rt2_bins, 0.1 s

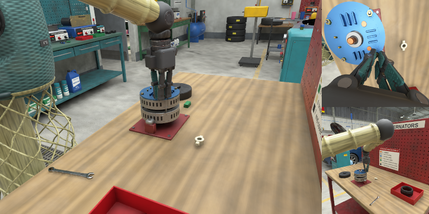R 734 -270 153, 0 0 -100, 68 -74 1, 9. Camera 802 -954 424, -10 90 -42, 100 9 -4

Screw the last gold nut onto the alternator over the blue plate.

0 128 128 128 128 128 128 239
